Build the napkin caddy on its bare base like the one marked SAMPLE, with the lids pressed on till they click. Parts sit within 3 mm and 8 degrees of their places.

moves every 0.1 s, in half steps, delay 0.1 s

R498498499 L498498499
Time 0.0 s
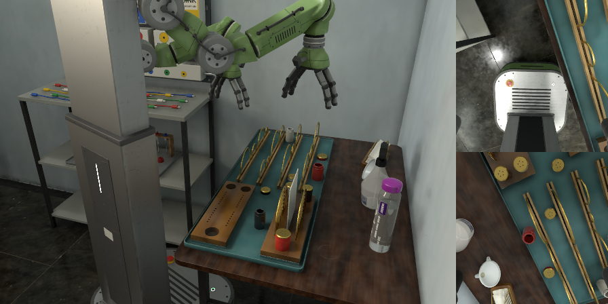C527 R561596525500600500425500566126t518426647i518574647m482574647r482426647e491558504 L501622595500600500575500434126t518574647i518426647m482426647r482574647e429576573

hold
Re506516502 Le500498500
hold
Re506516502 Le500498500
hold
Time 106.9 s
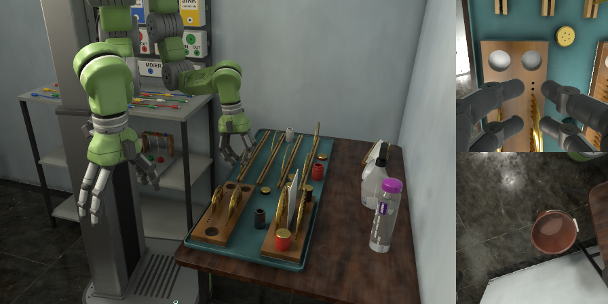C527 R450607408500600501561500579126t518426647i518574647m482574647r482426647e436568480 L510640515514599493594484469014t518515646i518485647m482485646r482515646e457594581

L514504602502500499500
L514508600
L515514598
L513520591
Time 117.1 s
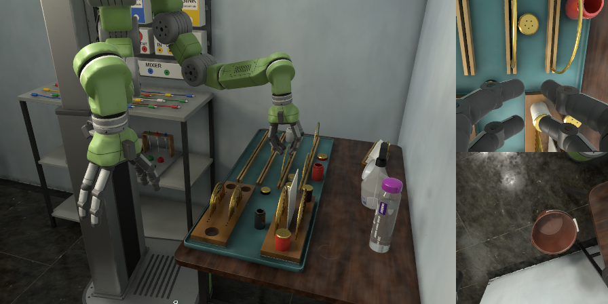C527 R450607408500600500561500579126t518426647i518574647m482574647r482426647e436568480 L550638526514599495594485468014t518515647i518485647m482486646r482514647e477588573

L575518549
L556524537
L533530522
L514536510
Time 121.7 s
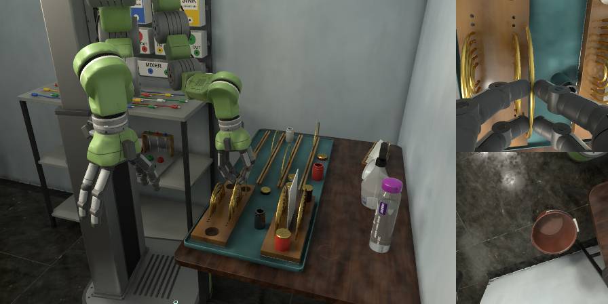C527 R450607408500600500561500579126t518426647i518574647m482574647r482426647e436568480 L509641485515599495594485468000t518508647i518492647m482491647r482508646e466587557

hold
hold
hold
L497498503
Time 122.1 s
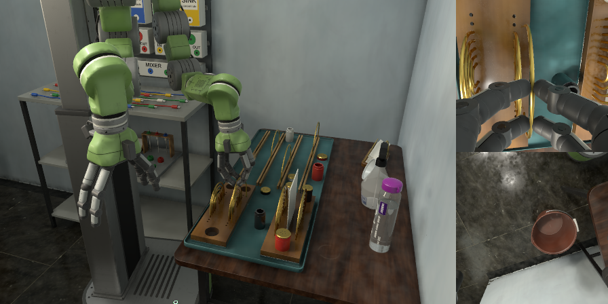C527 R450607408500600500561500579126t518426647i518574647m482574647r482426647e436568480 L508642485515599495594485468000t518508647i518492647m482491647r482508646e466587557

L492498506
L489500507
L487500509
L488500507500498500500
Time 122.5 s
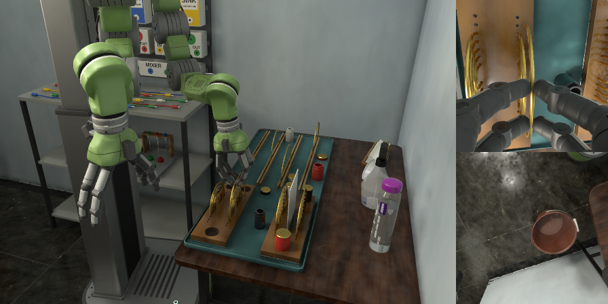C527 R450607408500600500561500579126t518426647i518574647m482574647r482426647e436568480 L507642486515599495594484468000t518508647i518492647m482491647r482508646e465588558

L490500505
hold
hold
hold
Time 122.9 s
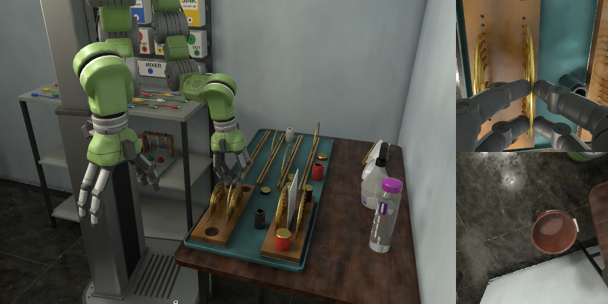C527 R450607408500600500561500579126t518426647i518574647m482574647r482426647e436568480 L506642486515599495594485469000t518508647i518492647m482491647r482508646e464588559

L499498504
L498498506
L499500504
L498502501
L498502499
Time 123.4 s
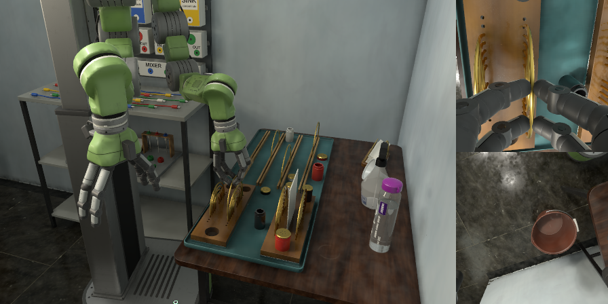C527 R450607408500600500561500579126t518426647i518574647m482574647r482426647e436568480 L506642487515599495594485469000t518508647i518492647m482491647r482508646e464589559

L498504499
L498504499
L498502501
hold
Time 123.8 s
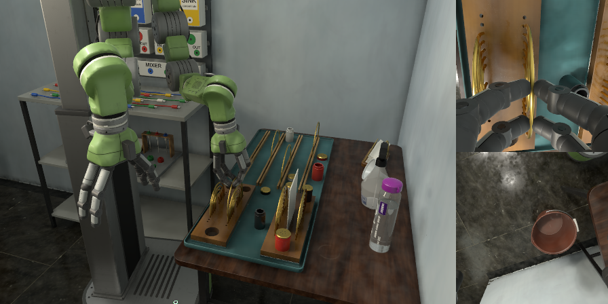C527 R450607408500600500561500579126t518426647i518574647m482574647r482426647e436568480 L505643486515599495594485469000t518508647i518492647m482491647r482508646e464588559

L499500504501500498500
hold
L498498501
hold
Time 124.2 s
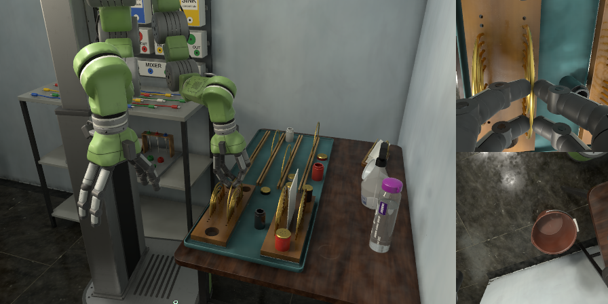C527 R450607408500600500561500579126t518426647i518574647m482574647r482426647e436568480 L505644486515599496594484469000t518508647i518492647m482491647r482508646e464589559

hold
L499504502e501488498
L499510502
L499514502
L502516501
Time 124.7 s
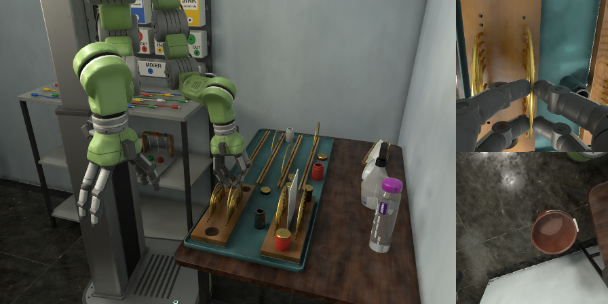C527 R450607408500600501561500579126t518426647i518574647m482574647r482426647e436567480 L505645486515599496594484469000t518508647i518492647m482491647r482508646e464587559

L504508501
hold
L499498502
hold
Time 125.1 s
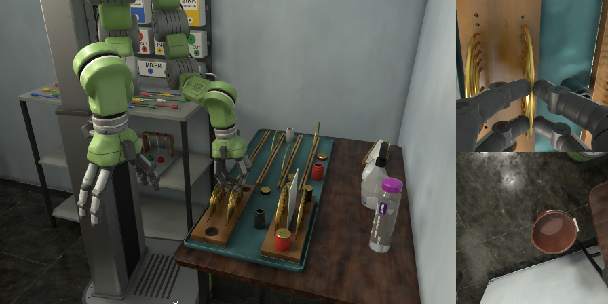C527 R450607408500600500561500579126t518426647i518574647m482574647r482426647e436567480 L506647486515599496594484469000t518508647i518492647m482492647r482508646e464587559

Lt500508500i500494500m500494500r500508500
Lt500513500i500492500m500492500r500507499
Lt500512498i500493499m500493499r500507499
Lt500505500i500495500m500495500r500505500
Lt500498500i500499500m500499500r500502501
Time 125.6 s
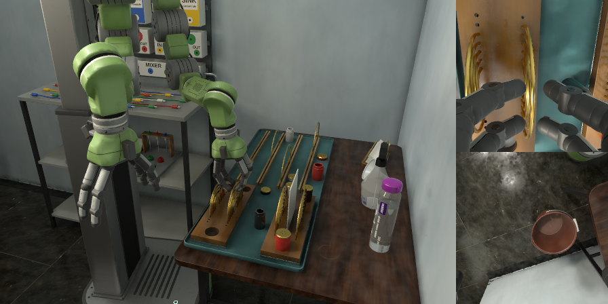C527 R450607408500600500561500579126t518426647i518574647m482574647r482426647e436567480 L506647486515599496594484469017t518519646i518486647m482486647r482514645e464587559

Lt500495501m500501500r500500501
Li500501500
Lm500501500
Lt500499500r500499500
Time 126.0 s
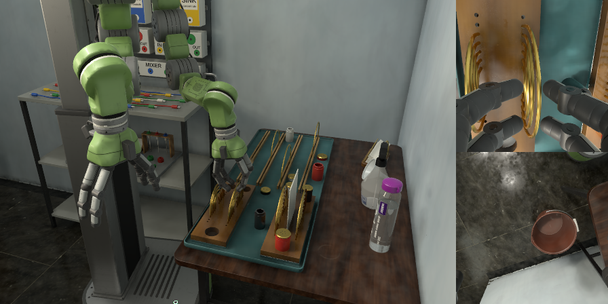C527 R450607408500600500561500579126t518426647i518574647m482574647r482426647e436567480 L506647486515599496594484469015t518516647i518485646m482485646r482516646e464587559

hold
hold
L498490501
L499480504
L500470506
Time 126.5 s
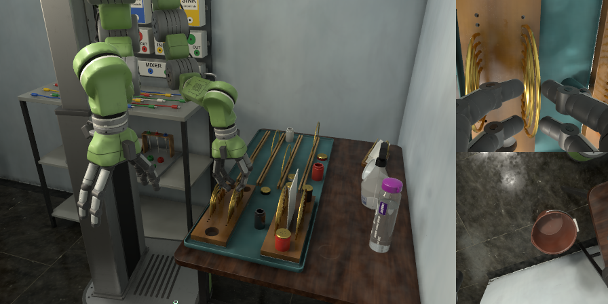C527 R450607408500600500561500579126t518426647i518574647m482574647r482426647e436567480 L506646486515599496594484469014t518515647i518485646m482485646r482515646e464587559

L504466516
L513466539
L524472566
L533480587
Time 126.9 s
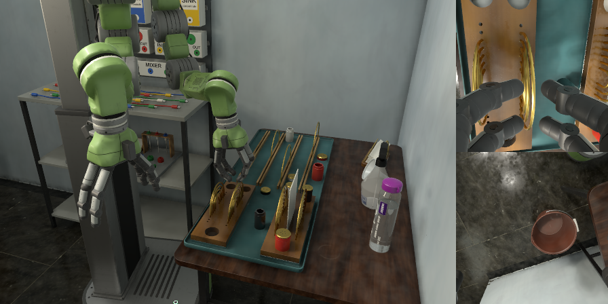C527 R450608408500600501561500579126t518426647i518574647m482574647r482426647e436567480 L508639490516599495594484469014t518515647i518485646m482485646r482515646e464588562

L536486596
L537490599
L539494599502500501500
L539496599
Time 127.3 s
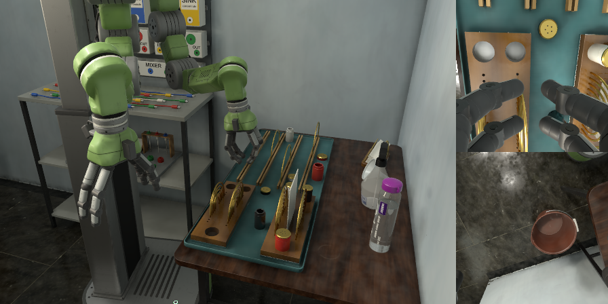C527 R450607408500600501561500579126t518426647i518574647m482574647r482426647e436567480 L515636510515599495594484469014t518515647i518485646m482485646r482515646e462591574

L539498601
L537500601
L537502601
L539502599
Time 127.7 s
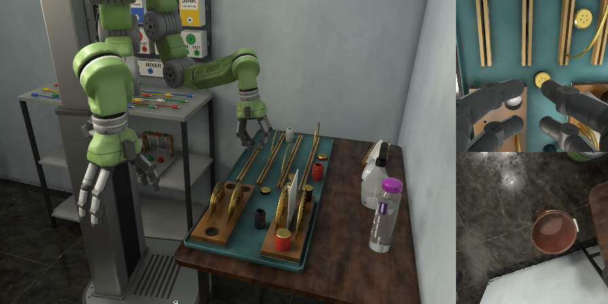C527 R450607408500600501561500579126t518426647i518574647m482574647r482426647e436567480 L524636531515599495594485469014t518515647i518485646m482485646r482515646e459593584

L539504599
L537504599500502500500
L539506601
L539510599
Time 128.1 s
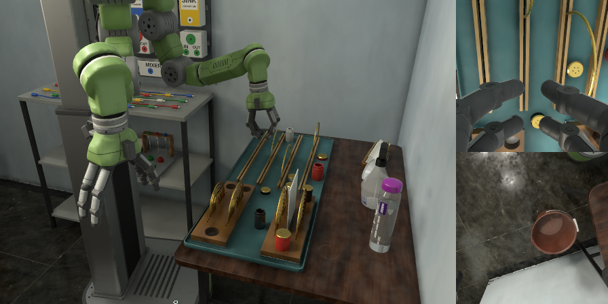C527 R450607408500600501561500579126t518426647i518574647m482574647r482426647e436567480 L532636553514599494594485468014t518515647i518485646m482485646r482515646e457593590

L538512597
L538516597
L535520592
L527526571
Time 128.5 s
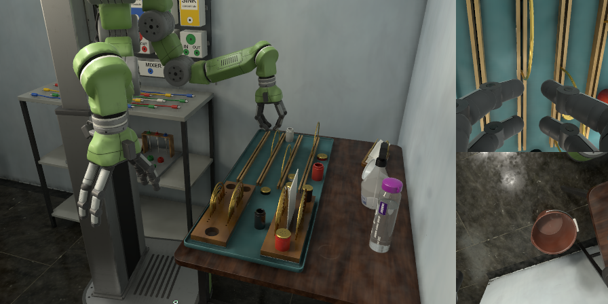C527 R450607408500600500561500579126t518426647i518574647m482574647r482426647e436567480 L541639574514599494594485468014t518515647i518485646m482485646r482515646e458593592

L515532546
L506536523
L500536508
L498522501
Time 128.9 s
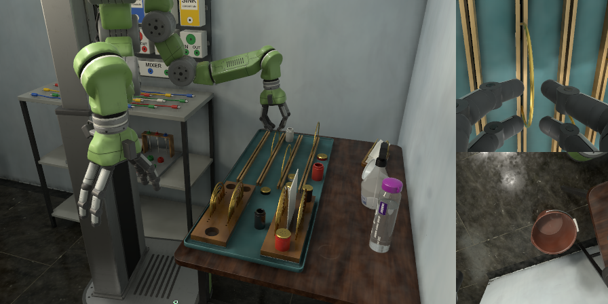C527 R450607408500600500561500579126t518426647i518574647m482574647r482426647e436567480 L545646585514599494594485468014t518515647i518485646m482485646r482515646e460594593

hold
hold
hold
Lt500493500i500507500m500507500r500493500
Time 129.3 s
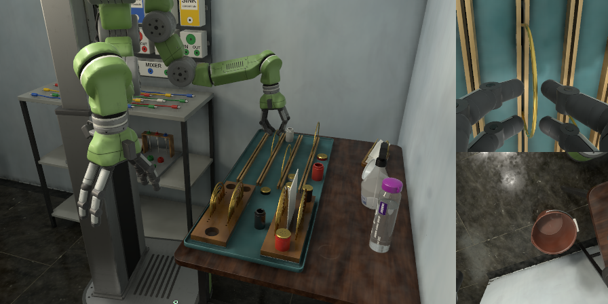C527 R450607408500600500561500579126t518426647i518574647m482574647r482426647e436567480 L545649585514599495594485468014t518515647i518485646m482485646r482515646e460594593

hold
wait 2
Li500502500m500502500
Lt500498499i500503499m500503499r500497500
Lt500497499i500505499m500504499
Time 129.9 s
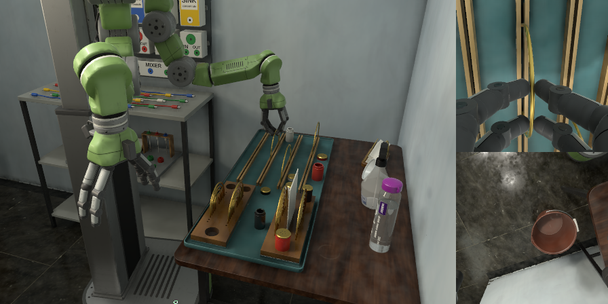C527 R450607408500600500561500579126t518426647i518574647m482574647r482426647e436567480 L545649585514599495594485468002t518509647i518491647m482491647r482509647e460594593

Lt500496499i500505499m500505499r500495500
Lt500496498i500506498r500495499
Lt500495498i500506498m500505498r500494498
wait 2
L499494502
L500484500
L498472499
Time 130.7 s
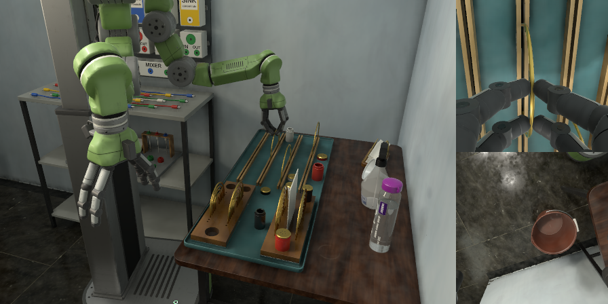C527 R450607408500600500561500579126t518426647i518574647m482574647r482426647e436567480 L545649585514599495594485468000t518508647i518492647m482492647r482508648e460594593

L495462496
L490454485
L483454472
L474458455
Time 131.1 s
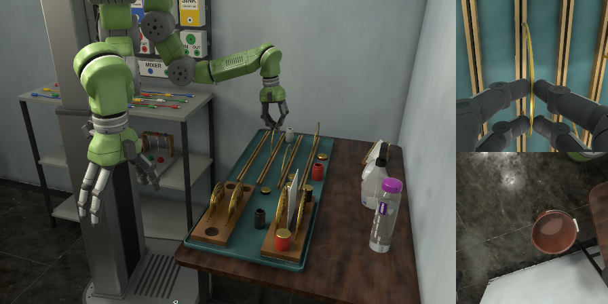C527 R450607408500600500561500579126t518426647i518574647m482574647r482426647e436567480 L544641584515599495593484468000t518508647i518492647m482492647r482508648e460593593

L466462438
L458466425
L452470417
L451474411
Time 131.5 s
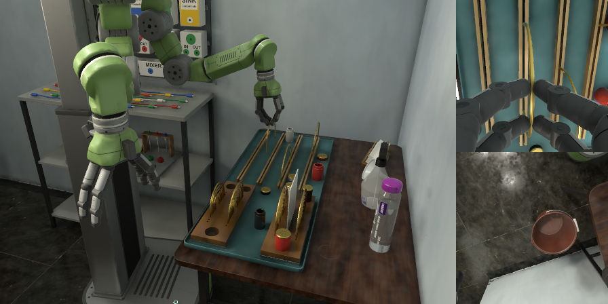C527 R450607408500600500561500579126t518426647i518574647m482574647r482426647e436567480 L538632571515599495593484468000t518508647i518492647m482492647r482508648e457592592

L451478411
L450478408
L450480408
L450482408
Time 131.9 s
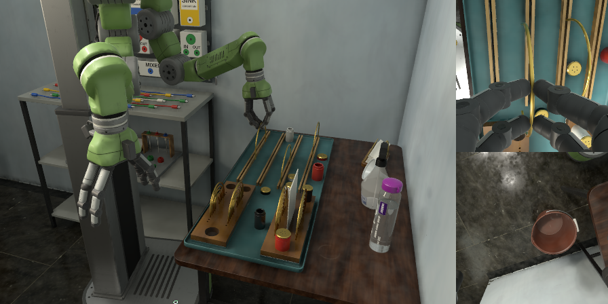C527 R450607408500600500561500579126t518426647i518574647m482574647r482426647e436567480 L527627550515599496593484468000t518508647i518492647m482492647r482508648e455592590

L450482410
L450484410
L450486408
L450488408
